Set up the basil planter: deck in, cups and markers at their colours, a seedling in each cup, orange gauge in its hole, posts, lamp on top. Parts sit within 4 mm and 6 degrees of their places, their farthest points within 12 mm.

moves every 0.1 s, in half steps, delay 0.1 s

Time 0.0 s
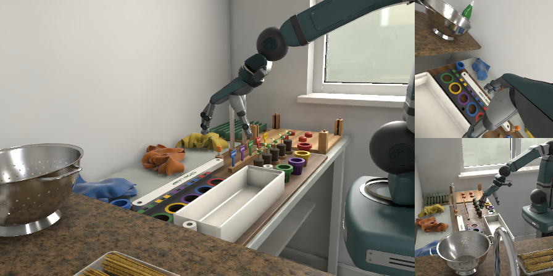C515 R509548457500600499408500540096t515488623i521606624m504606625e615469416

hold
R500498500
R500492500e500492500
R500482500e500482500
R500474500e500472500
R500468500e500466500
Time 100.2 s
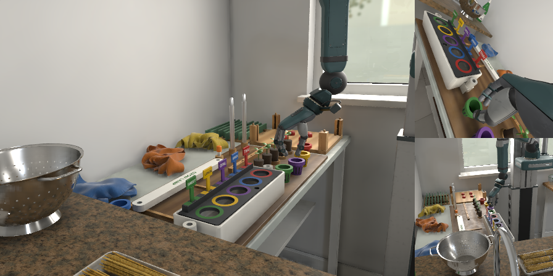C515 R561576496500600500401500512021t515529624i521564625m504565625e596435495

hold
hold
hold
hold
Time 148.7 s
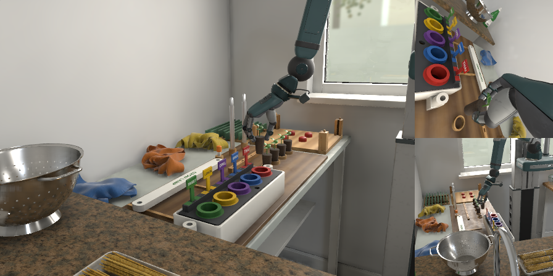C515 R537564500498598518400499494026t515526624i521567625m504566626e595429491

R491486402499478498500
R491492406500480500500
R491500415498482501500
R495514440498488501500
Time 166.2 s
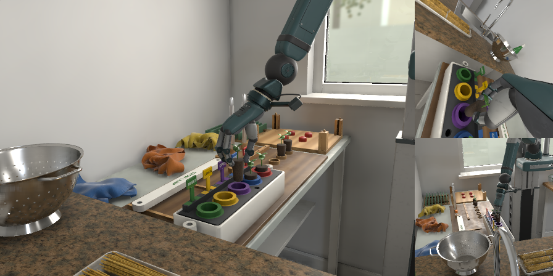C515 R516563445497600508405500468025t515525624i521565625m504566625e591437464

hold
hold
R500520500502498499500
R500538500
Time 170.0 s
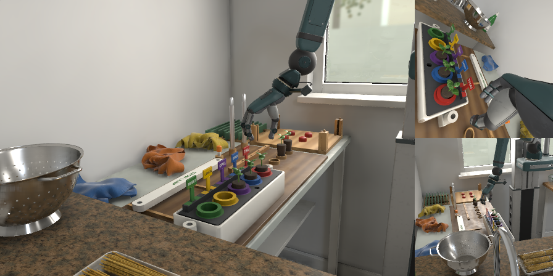C515 R538561493500600509400500502043t515518625i521576625m504576626e597425488

R546520607502524499500
R546520607500526500500
R548520606500526500500
R548518606500526500500
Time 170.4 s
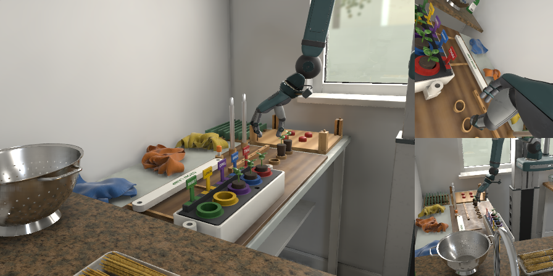C515 R547565515502600509402500520043t515518625i521576625m504576626e599428501

R546518607500526500500
R546520607500526500500
R546518602500526500500
R545516596500524500500
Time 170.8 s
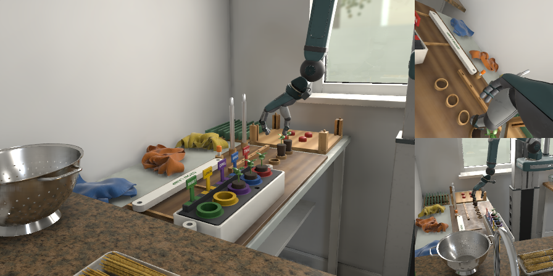C515 R557569537503600508408500539043t515518625i521576625m504576626e602431514

R536514576502518499500
R527510554502512499500
R514504529
hold
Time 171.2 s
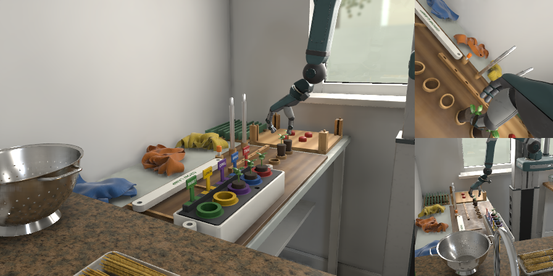C515 R564572552505600507414500551043t515518625i521576625m504576626e606434524

hold
hold
R500522500
R499542498
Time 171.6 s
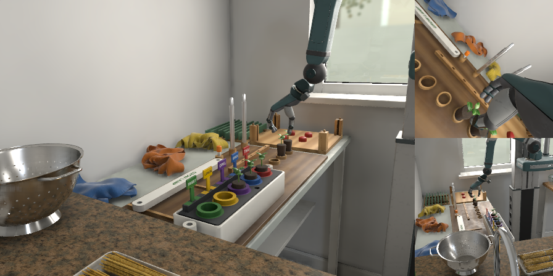C515 R565572554505600508414500552043t515518625i521576625m504576626e606434525

R499554498
R500550500t500507500i500495500m500495500
R502542499
R500530500i500495500m500495500
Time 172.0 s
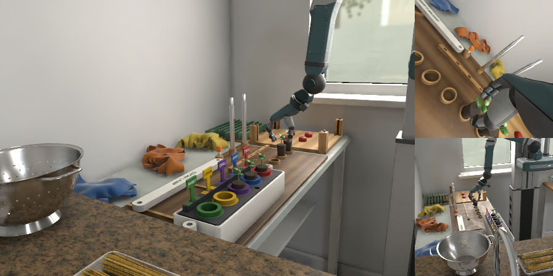C515 R565582554505600507414500552041t515519625i521575625m504575626e603443527

R499516498t500506500i500495500m500494500
Rt500506500i500495500m500495500
Rt500501500i500495500m500497500
Rt500505498i500499499m500499499
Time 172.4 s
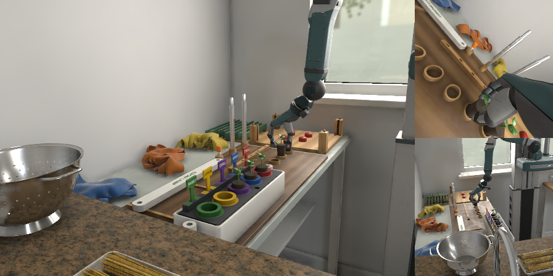C515 R565586553505600508414500551029t515525625i521569626m504568626e602447528

Rt500507498i500498499m500499499
hold
R500496500t500507498i500496499m500497499
R500474500t501507499m500496499
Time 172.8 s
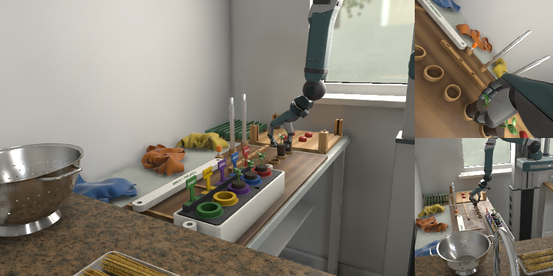C515 R565586553505600508414500551027t515527624i521569625m504569625e602447528

R500448500
R498420496
R496400487500498500500
R486398467500492500500
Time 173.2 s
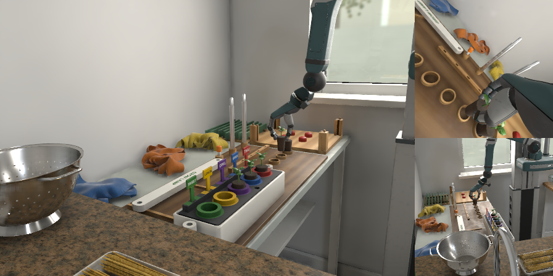C515 R565579553505600508414500551026t515527625i521568625m504568625e605438526

R475410445500486500500
R464434424500480500500
R456456408500476500500
R449476398499474498500
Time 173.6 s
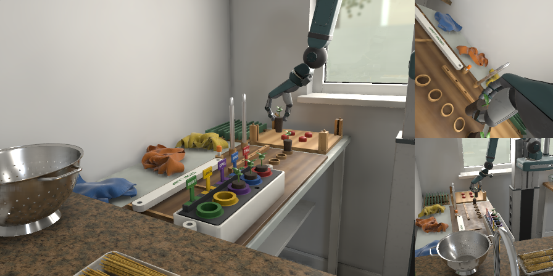C515 R560557543503600508410499543025t516528625i521568625m504567625e610422514

R449486393499474498500
R449490393498474501500
R448490392498474501500
R448492390500474500500
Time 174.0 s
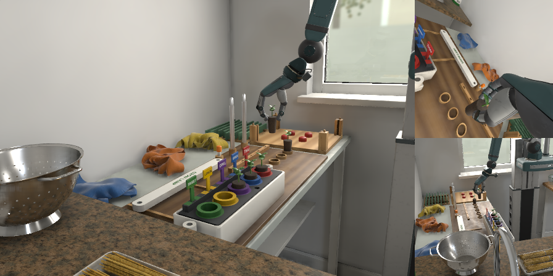C515 R550553522502600509403500525025t516528625i521568625m504567625e607418502

R449492389500474500500
R450490391500474500500
R450490391500474500500
R449490389498476501500
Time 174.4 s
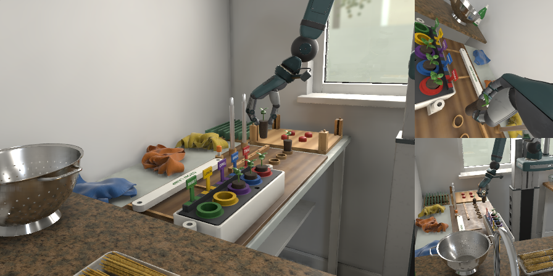C515 R539551500501600509400500506025t516528625i521568625m504567625e604418490

R450490391498478501500
R450490391498478501500
R450490391500478500500
R451490393500478500500
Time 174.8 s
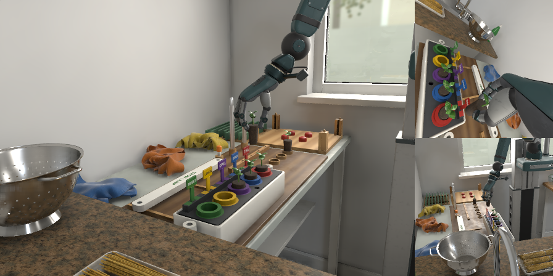C515 R529549478499600509401500489024t516528625i521568625m504567625e601420480

R451490393498480501500
R453490392498482501500t499505499
R453494392498482501500
R452506394499482503500
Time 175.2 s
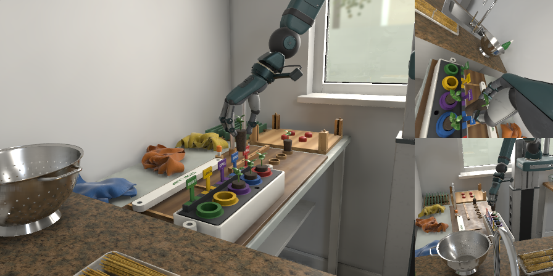C515 R518548455498600509403501474024t515528625i521568625m504567625e598424470

R455522400499484503500
R464550418500488500500
R473572442500492500500
R487572469
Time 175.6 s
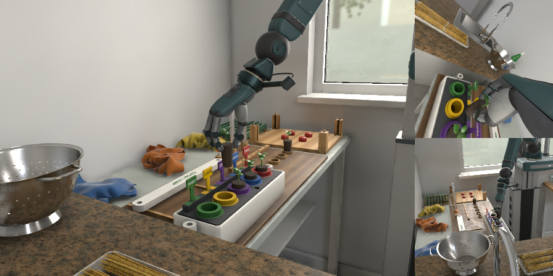C515 R509552435497600509407501463024t515528625i521568625m504567625e593434460

R496554488
R501528497
hold
hold
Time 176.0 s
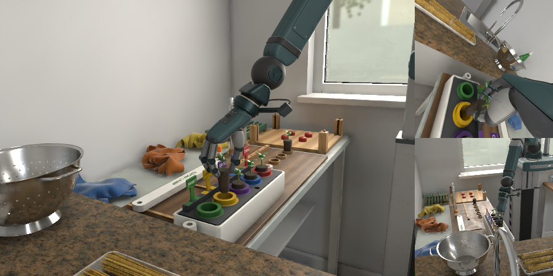C515 R507564431497600508408500461024t515528625i521567625m504567625e589444457

hold
R500520500502500499500
R500540500501498497500
R500550500
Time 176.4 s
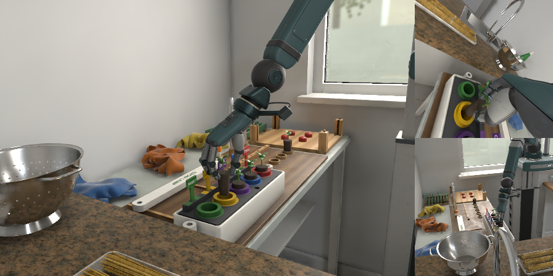C515 R507567431497600509408501461024t515528625i521567625m504567625e588446457

R500546500t501505499i499497500
R503536501500500500500
R501526502
R500514500
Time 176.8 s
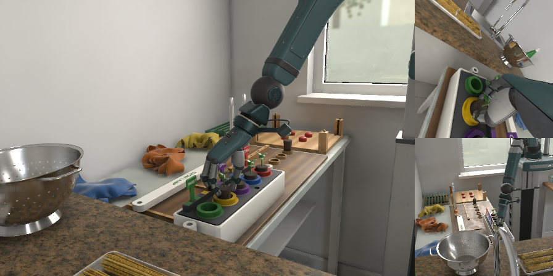C515 R507575431498600509408502461024t515528625i521568625m504567625e586453457

hold
hold
hold
Rt500503500i500498500m500499500
Rt500499500i500499500m500499500
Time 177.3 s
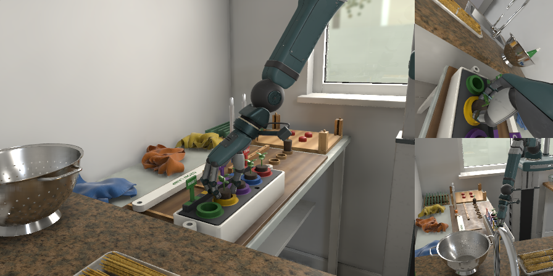C515 R507577431498600509408501461024t515528625i521567625m504567625e586454456

Rt500498500i500502500m500502500
Rt500496500i500505500m500505500
Rt500492500i500509500m500509500
Ri500509500m500506500
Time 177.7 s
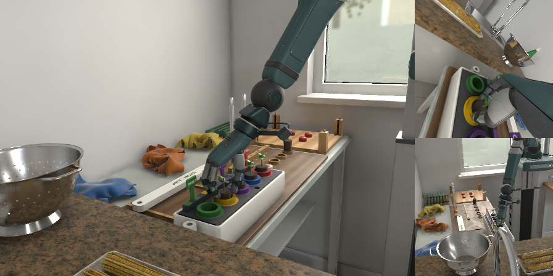C515 R507577431498600509408502461031t515525625i521570625m504570625e586454456

Rt500496500i500506500
Ri501500500
Ri500498500
Ri500497500
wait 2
R500486500
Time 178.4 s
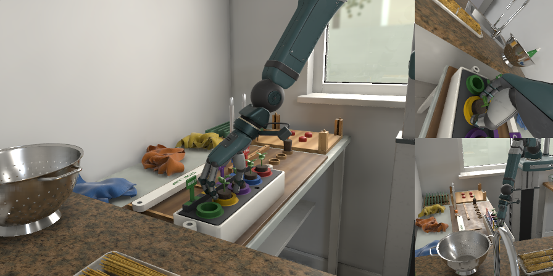C515 R507577431498600509408502461041t515519625i521575625m504575625e586454456

R500464500
R501438502
R501412502
R508406516500502500500t500499500i500501500
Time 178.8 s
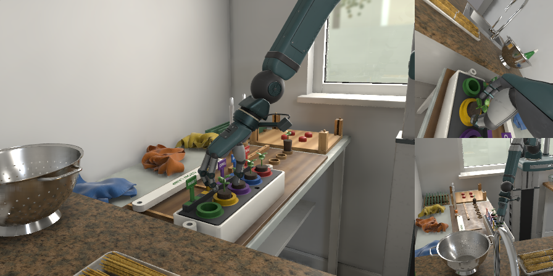C515 R507570431498600509408501461040t515519625i521574625m504575625e587449457

R521420543499508498500
R535450570499512498500
R542484589497516499500
R546508598497518499500
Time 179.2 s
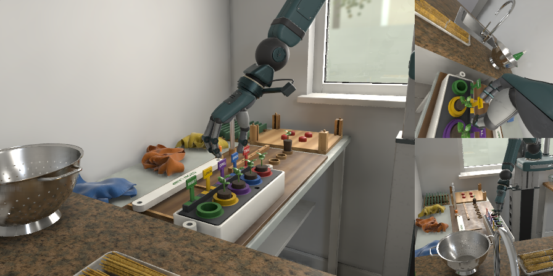C515 R511553439498600508406501465041t515519625i521575625m504575625e593433462

R548516601497520499500
R548516601499520498500
R548516601499520498500
R546516602498522501500
